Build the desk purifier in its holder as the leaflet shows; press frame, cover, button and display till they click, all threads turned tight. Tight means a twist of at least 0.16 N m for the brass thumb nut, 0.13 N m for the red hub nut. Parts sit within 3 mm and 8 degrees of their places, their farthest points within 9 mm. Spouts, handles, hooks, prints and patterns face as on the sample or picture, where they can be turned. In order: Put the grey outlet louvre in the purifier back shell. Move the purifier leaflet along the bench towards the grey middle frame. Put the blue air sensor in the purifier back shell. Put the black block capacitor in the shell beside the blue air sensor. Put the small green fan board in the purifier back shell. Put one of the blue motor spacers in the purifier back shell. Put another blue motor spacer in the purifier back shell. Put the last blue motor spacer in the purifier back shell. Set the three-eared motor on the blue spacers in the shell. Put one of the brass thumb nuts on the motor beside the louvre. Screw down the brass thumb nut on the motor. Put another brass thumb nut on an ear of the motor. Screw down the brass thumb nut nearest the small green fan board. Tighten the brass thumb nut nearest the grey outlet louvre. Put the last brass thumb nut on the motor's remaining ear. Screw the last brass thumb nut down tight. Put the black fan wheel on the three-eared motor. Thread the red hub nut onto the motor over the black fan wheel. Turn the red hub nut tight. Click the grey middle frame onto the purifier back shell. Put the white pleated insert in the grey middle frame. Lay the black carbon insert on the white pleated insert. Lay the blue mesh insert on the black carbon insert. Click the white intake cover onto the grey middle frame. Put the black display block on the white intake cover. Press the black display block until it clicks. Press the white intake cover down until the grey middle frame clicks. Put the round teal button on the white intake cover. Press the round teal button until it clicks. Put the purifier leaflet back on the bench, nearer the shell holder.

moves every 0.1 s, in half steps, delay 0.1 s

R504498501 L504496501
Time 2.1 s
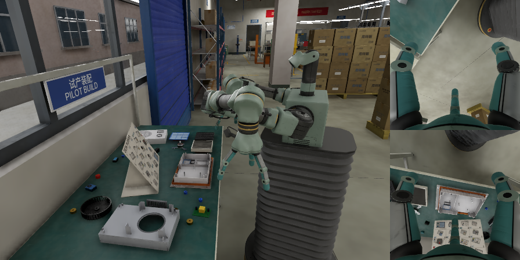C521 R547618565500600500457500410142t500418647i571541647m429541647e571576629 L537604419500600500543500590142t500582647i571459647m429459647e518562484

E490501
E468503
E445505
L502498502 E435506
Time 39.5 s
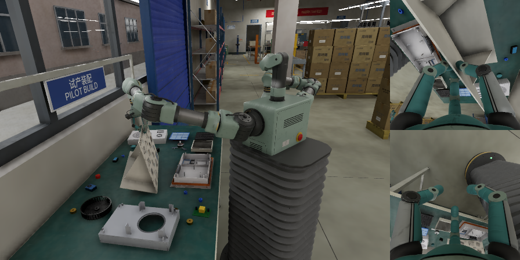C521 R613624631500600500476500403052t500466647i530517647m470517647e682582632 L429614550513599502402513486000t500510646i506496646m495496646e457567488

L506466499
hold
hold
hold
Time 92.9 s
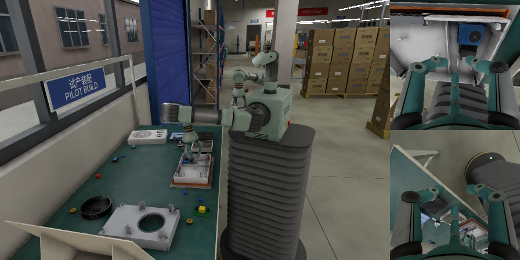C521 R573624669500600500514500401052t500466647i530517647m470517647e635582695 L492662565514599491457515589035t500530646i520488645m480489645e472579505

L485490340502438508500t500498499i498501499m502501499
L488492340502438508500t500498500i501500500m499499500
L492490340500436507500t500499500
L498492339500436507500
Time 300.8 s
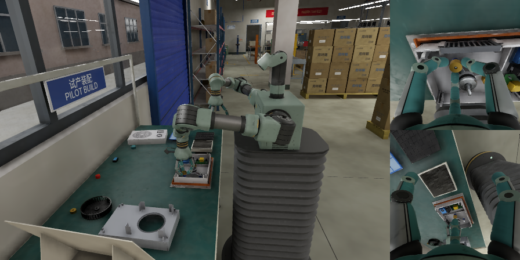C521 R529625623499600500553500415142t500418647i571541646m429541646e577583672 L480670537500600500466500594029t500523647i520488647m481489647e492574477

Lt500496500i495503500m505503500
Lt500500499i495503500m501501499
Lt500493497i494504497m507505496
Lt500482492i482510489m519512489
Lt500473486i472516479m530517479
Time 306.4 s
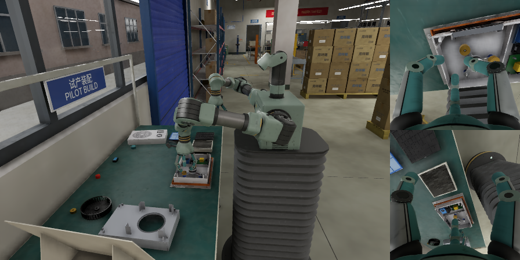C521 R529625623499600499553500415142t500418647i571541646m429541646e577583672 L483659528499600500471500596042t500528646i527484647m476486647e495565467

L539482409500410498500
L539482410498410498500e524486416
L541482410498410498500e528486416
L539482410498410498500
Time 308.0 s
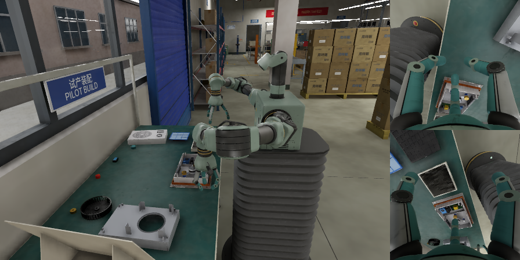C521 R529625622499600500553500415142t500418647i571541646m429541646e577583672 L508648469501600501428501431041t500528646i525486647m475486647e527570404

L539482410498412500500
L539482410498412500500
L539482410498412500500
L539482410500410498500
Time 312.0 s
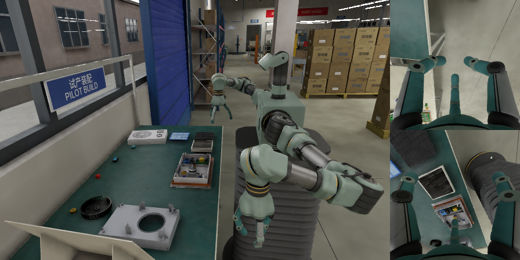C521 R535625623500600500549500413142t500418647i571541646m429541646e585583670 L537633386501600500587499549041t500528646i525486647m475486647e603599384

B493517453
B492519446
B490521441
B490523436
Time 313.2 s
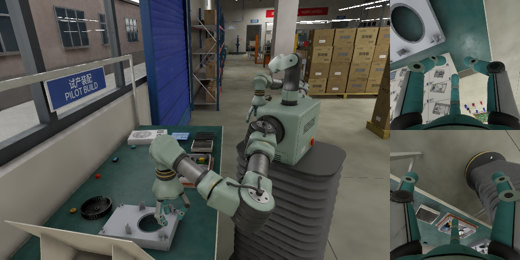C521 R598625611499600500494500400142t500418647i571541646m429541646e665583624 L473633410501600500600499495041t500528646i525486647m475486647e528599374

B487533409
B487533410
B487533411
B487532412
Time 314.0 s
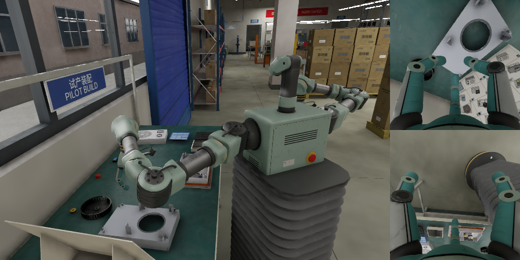C521 R641625573499600500447500415142t500418647i571541646m429541646e706583552 L434634457501600500585499447041t500528646i525486647m475486647e465599400

B489527427
B490525431
B490523436
B491521441
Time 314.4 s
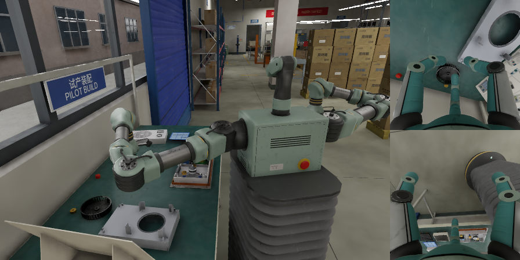C521 R652625554499600501432500427142t500418647i571541646m429541646e712583518 L427633479501600499574499432041t500528646i525486647m475486647e443599419

B491519447
B492516453
B493514459
B495512466
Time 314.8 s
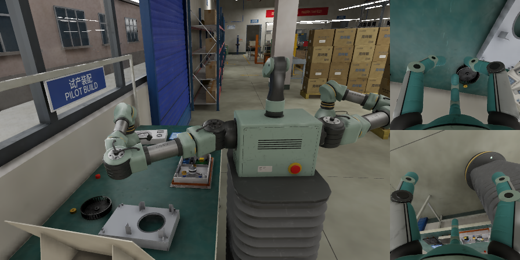C521 R658625535500600501420500440142t500418647i571541646m429541646e712583492 L423634501501600499560499420041t500528646i525486647m475486647e431599436

B496510473
B497507481
B498504488
B499502495
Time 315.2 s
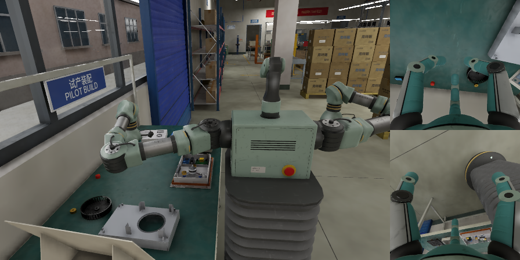C521 R660625526500600501415500447142t500418647i571541646m429541646e710583478 L423634512501600499553499416041t500528646i525486647m475486647e425599446

hold
hold
hold
hold
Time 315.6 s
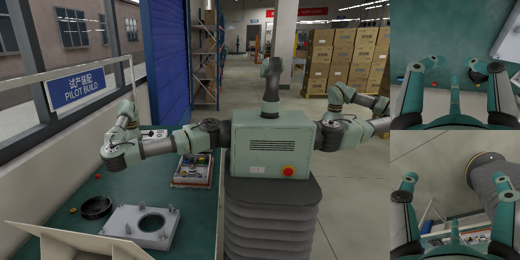C521 R660625525500600501415500448142t500418647i571541646m429541646e709583477 L423633513500600499553499415041t500528646i525486647m475486647e425599447

L484504488
L465512476
L434526458
L410536443
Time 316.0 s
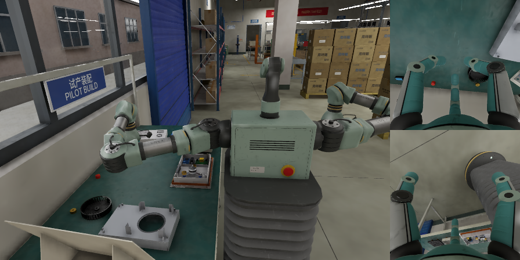C521 R660625525500600501415500448142t500418647i571541646m429541646e709583477 L420635511501600499553499415041t500528646i525486647m475486647e425599446

L390544432
L379548425
L375550424500498502500e512510472
L373550422e508514485
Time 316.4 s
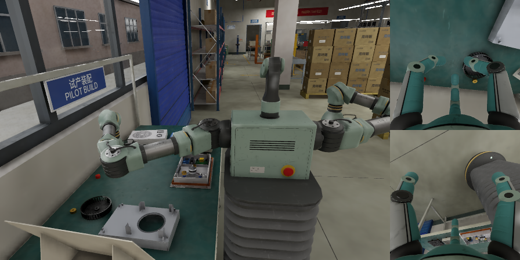C521 R660625525500600501415500448142t500418647i571541646m429541646e709583477 L405641502501600499553499415041t500528646i525486647m475486647e428600438

L375550422e503510496
L375550422e497496506
L375550424
L375548426500498502500
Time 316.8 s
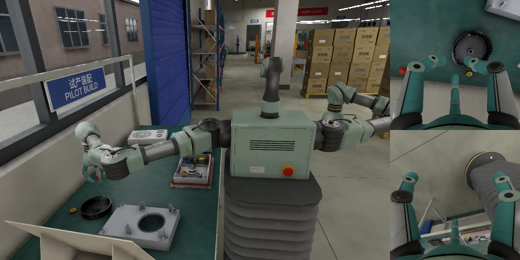C521 R660624525500600501415500448142t500418647i571541646m429541646e709583477 L382651488501600500553499416041t500528646i525486647m475486647e429601437

L380546429
L388544434
L415544449
L445542467
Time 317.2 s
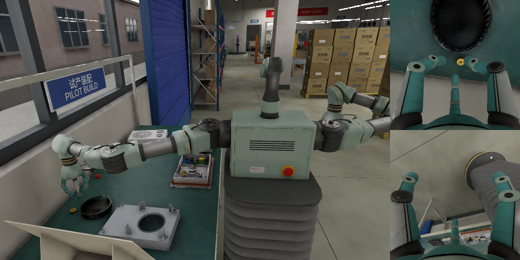C521 R660625525500600501415500448142t500418647i571541646m429541646e709583477 L364658478501600500554499416041t500528646i525486647m475486647e426600445

L474540483
L491536493
L497526496500500502500
hold
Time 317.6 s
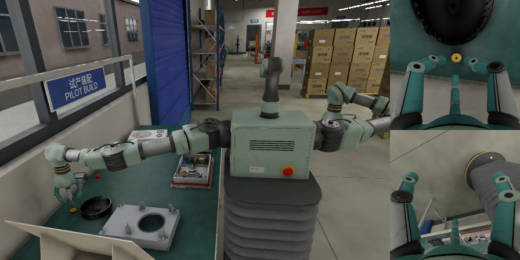C521 R660625525500600501415500448142t500418647i571541646m429541646e709583477 L357666473501600500554499416041t500528646i525486647m475486647e424602453

hold
L502498500
hold
hold
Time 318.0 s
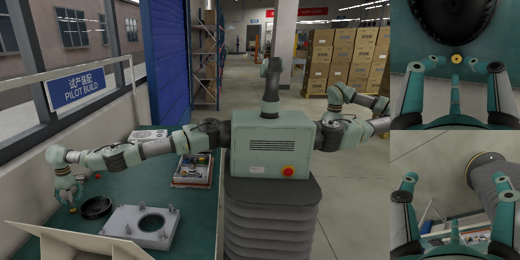C521 R660625525500600501415500448142t500418647i571541646m429541646e709583477 L357667473500600500554500416041t500528646i525486647m475486647e424603453

L503514496
L503534492
L503548492
L501550494
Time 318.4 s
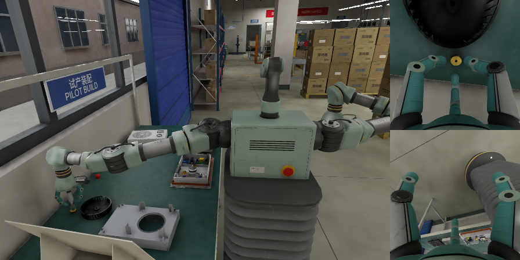C521 R660625525500600501415500448142t500418647i571541646m429541646e709583477 L357671473500600500554500416041t500528646i525486647m475486647e424604453

L502534498
hold
hold
Lt500496500i496502500m504502500
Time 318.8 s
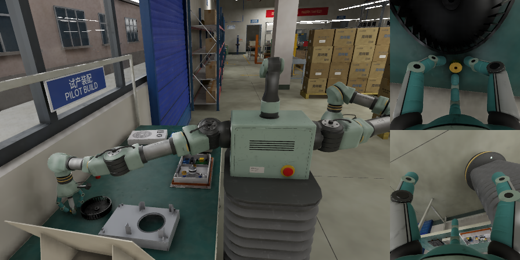C521 R660625525500600501415500448142t500418647i571541646m429541646e709583477 L357677473500600500554500416041t500528646i525486647m475486647e424608455

Li495502500m505503500
Lt500495500i495502500
Lt500495500i495503500m505503500
Lt500496500i496503500m505503500
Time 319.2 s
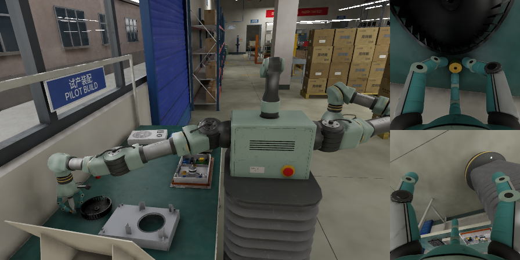C521 R660625525500600501415500448142t500418647i571541646m429541646e709583477 L357677473500600500554500416031t500524646i520488647m480488647e424608455

Lt500495500i496503500m505503500
L502498498t500495500i495503500m505503500
Lt500501500i495503500m501501500
Lt500498499i496502498m504503498
Lt500493497i492505495m510506495
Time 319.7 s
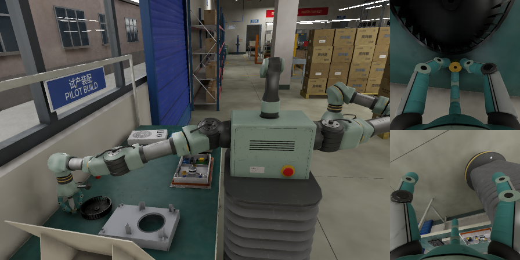C521 R660625525500600501415500448142t500418647i571541646m429541646e709583477 L357677473500600500554500416022t500520647i516491648m484491648e424608455

Lt500491496i491505494m512506494
hold
Lm510506495
Li491505496
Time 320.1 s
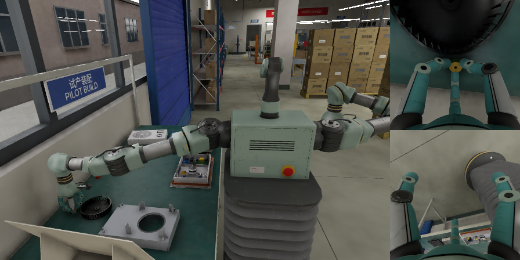C521 R660625525500600501415500448142t500418647i571541646m429541646e709583477 L357677473500600500554500416020t500519646i515491646m485491647e424608455

Lt500492497
hold
Li490506495m510507494
Lm510508494
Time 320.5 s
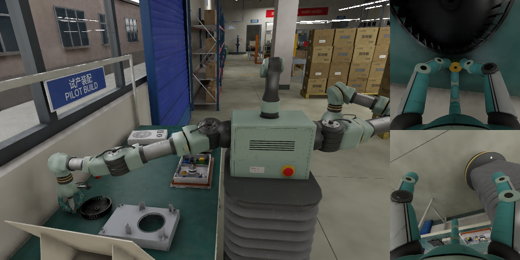C521 R660625525500600501415500448142t500418647i571541646m429541646e709583477 L357677473500600500554500416020t500519646i516491646m485491647e424608455

Lt500491496
L502486498i489506495m511508494
L506468499
L517444506500504502500t500490496e505482459
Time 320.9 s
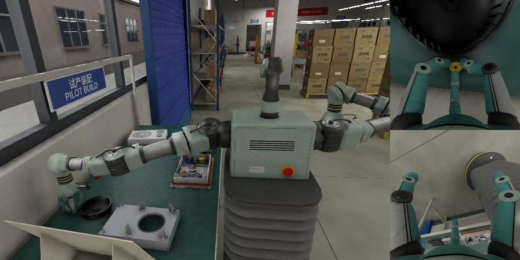C521 R660625525500600501415500448142t500418647i571541646m429541646e709583477 L357677473500600500554500416020t500519646i515491646m485491646e424608455

L538420515500514502500i489507494e511474434
L560400526500524502500
L581386534500532500500t500489495i488507493m512509493
L592378540500538500500
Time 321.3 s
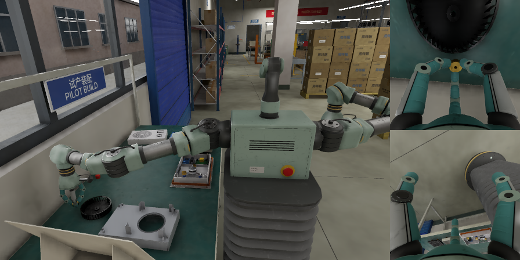C521 R660625525500600500415500448142t500418647i571541646m429541646e709583477 L361668474500600500551500414020t500519646i515492646m485491646e426604446

L599376545502540498500i488507494
L601376545502540498500e513436458
L603376547500540498500e514438470
L609386548500542498500
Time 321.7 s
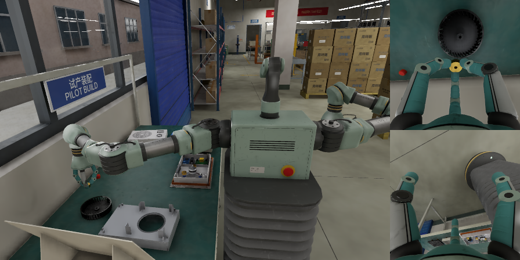C521 R660625525500600501415500448142t500418647i571541646m429541646e709583477 L375649481499600500532500405019t500519646i515492646m485492646e429594435

L618404553500546500500
L631432559500548498500
L640460564500550498500
L646480567500552498500e492502517
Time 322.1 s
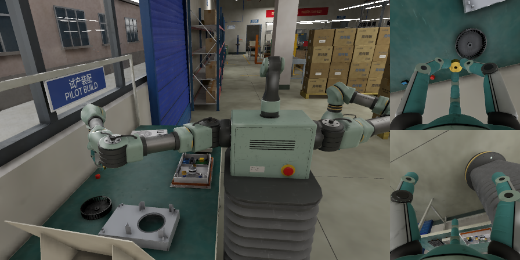C521 R660625525500600501415500448142t500418647i571541646m429541646e709582477 L395630491499600500506500400019t500519646i515492646m485492646e431585431

L648494569502552498500e486516530
L650498569502552498500e480520545
L650498569502552498500e474520562
L648498569500552498500
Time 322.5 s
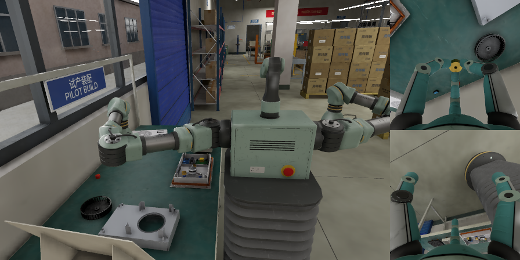C521 R660625525500600500415500448142t500418647i571541646m429541646e709583477 L419628502499600500477499403019t500519646i515492646m485492646e429586435

L648498569500552498500
L648498569500550498500
L648498569502550498500
L648498569502550498500
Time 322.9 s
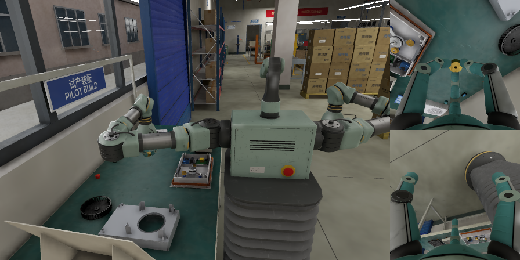C521 R660625525500600501415500448142t500418647i571541646m429541646e709583477 L443628514499600500450499413019t500519646i515492646m485492646e424588449

L648498569502552498500i489508494m512510493
L648498569500552498500
L648498569500552498500
L648500567500550500500
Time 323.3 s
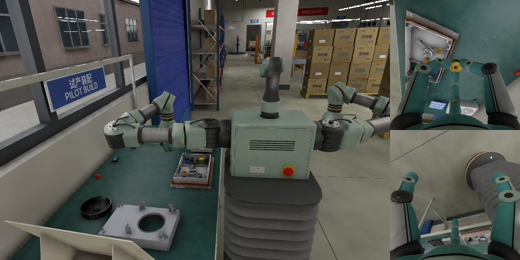C521 R660625525500600501415500448142t500418647i571541646m429541646e709583477 L464628524499600500430499429019t500519646i515492646m485492646e421588476

L648502567500550500500e559482704
L644518566500550498500e578490691
L637542562500550498500
L631566559500548498500
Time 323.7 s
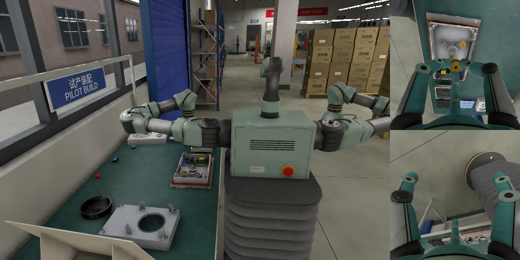C521 R660625525500600501415500448142t500418647i571541646m429541646e709583477 L491629537499600500411499455019t500519646i515492646m485492646e429585510

L626580556502548498500
L622584556502546498500
L618586555502546498500
L605576549500540500500
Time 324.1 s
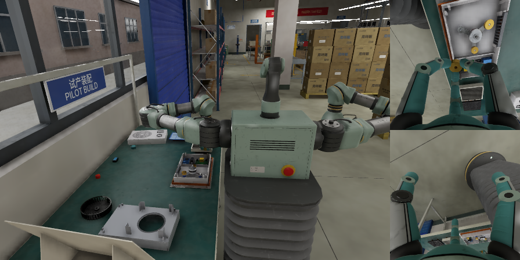C521 R661625525500600501415500448142t500418647i571541646m429541646e709583477 L512641547499600500402499480019t500519646i515492646m485492646e445590534

L584562537500532500500
L556540525502522500500
L530520512
L510506503
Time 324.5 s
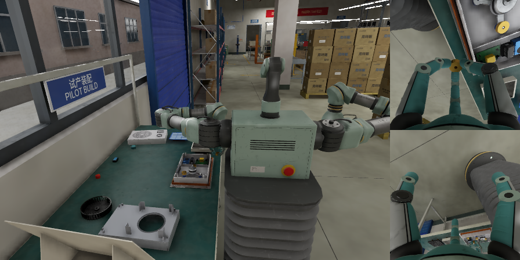C521 R661625525500600500415500448142t500418647i571541646m429541646e709583476 L528653554499600499400499500019t500519646i515492646m485492646e459597546

hold
hold
hold
hold
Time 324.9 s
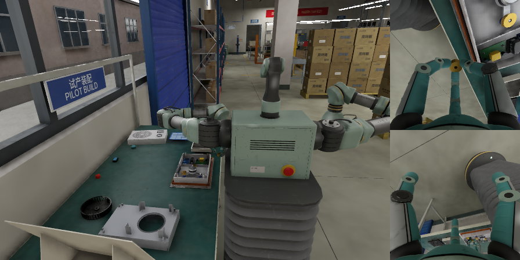C521 R661625525500600501415500448142t500418647i571541646m429541646e709583476 L529654555499600500400499502019t500519646i515492646m485492646e460597547

Lt500488494i490508494m511510493
L498498498
L496498499
hold
hold
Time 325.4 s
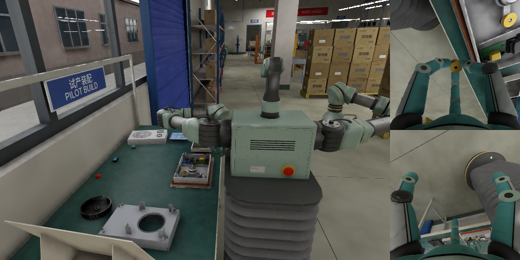C521 R661625525500600501415500448142t500418647i571541646m429541646e709583476 L529654555499600500400499502019t500519646i515492646m485492646e460597547

hold
B500499501
B502493511
B505483528
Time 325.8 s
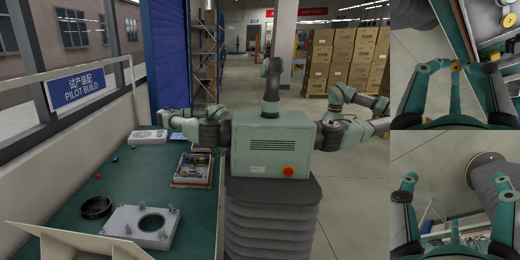C521 R661625525500600501415500448142t500418647i571541646m429541646e709583477 L529654555499600500400499502019t500519646i515492646m485492646e460597547

B509472546
B511466556
B511466555
B508472544
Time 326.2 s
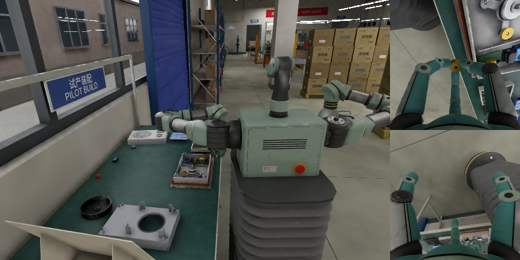C521 R662625539500600501422500437142t500418647i571541646m429541646e716583494 L528654552499600500401499489019t500519646i515492646m485492646e460597537

B505484526
B502495513
L486498493500500498500 B503499514
L490498495 B504497527
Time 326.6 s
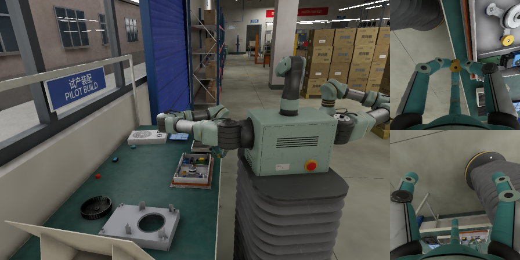C521 R663625547499600500427500432142t500418647i571541646m429541646e720583510 L528654550499600500402499482019t500519646i515492646m485492646e461597528

Li491508495 B508494542
B510492555
B512489565
B513488573
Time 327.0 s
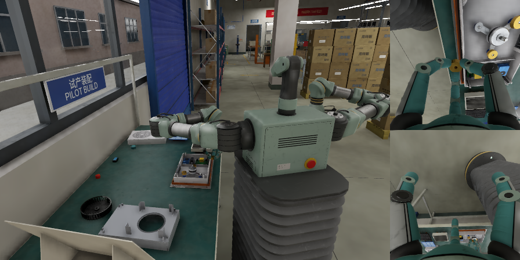C521 R653625560499600500436500423142t500418647i571541646m429541646e716583526 L518654546499600500405499470019t500519646i515492646m485492646e456597518

B514488578
B515489579
B515489578
B514490574
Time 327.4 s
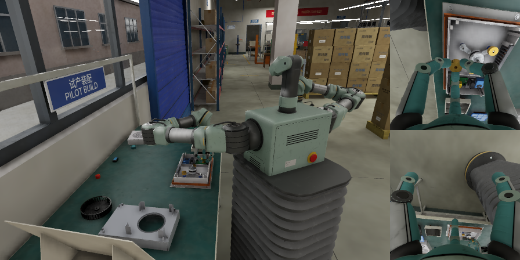C521 R634625579499600500455500411142t500418647i571541646m429541646e702583559 L505653536499600500413499450019t500519646i515492646m485492646e451597496

B512490567
B510491557
B508493545
B505496531
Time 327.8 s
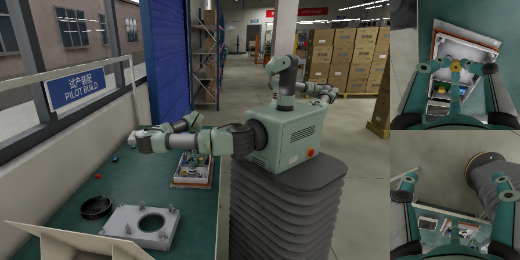C521 R614625592499600500472500404142t500418647i571541646m429541646e685583586 L496654526500600500424499435019t500519646i515492646m485492646e450597475

B503498516
hold
hold
hold
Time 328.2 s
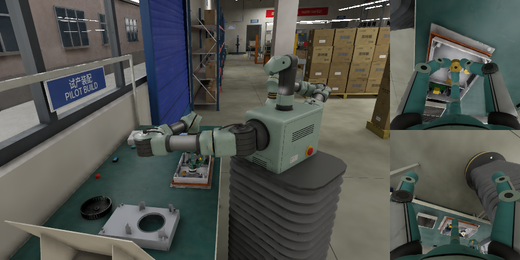C521 R609625594499600500476500403142t500418647i571541646m429541646e678583594 L494654523500600500427499432019t500519646i515492646m485492646e450597469

hold
hold
hold
hold
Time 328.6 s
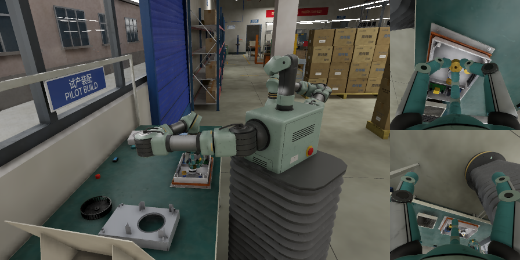C521 R610625594499600500476500403142t500418647i571541646m429541646e678583593 L494654523499600500427499432019t500519646i515492646m485492646e450597469

L509504512
L521510528
L534520551
L542528561
L534532551501500498500
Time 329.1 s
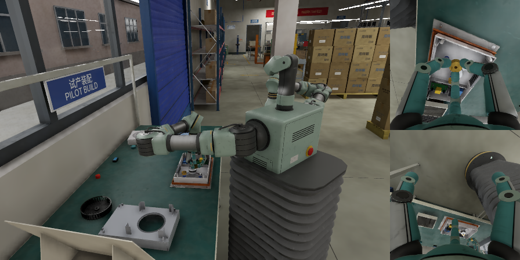C521 R610625594499600500476500403142t500418647i571541646m429541646e678583593 L497655527500600500427499432019t500519646i515492646m485492646e452599474

L521534528
L508532509
L501528498
L500518497
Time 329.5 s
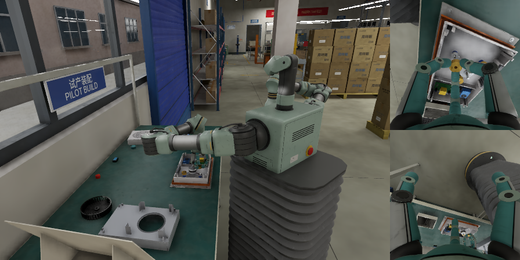C521 R610625594499600500476500403142t500418647i571541646m429541646e678583593 L501661534500600500427500432019t500519646i515492646m485492646e454603482

hold
hold
hold
Lt500487494i491507495m510511493
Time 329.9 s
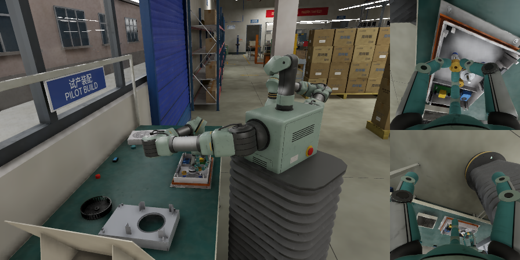C521 R610625594499600500476500403142t500418647i571541646m429541646e678583593 L501663534500600500427500432019t500519646i515492646m485492646e454605482

hold
hold
L501502496
L502506497
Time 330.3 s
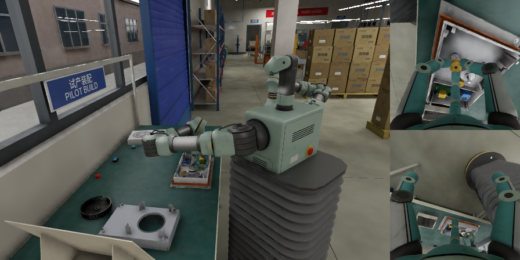C521 R610625594499600500476500403142t500418647i571541646m429541646e678583593 L501663534500600500427500432020t500519646i515492646m485493646e454605482

L502510497
L502512497498500499500
L501512498
L501512498
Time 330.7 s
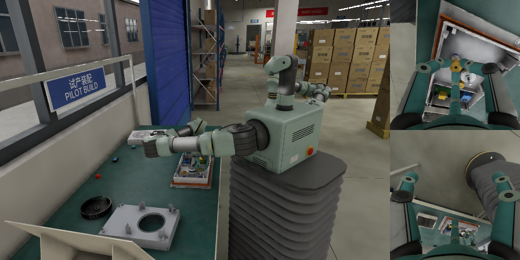C521 R610625594499600500476500403142t500418647i571541646m429541646e678583593 L501665534500600500427500432020t500519646i515492646m485493646e455606482

L501512498
L501514498
L501514498
L500514497
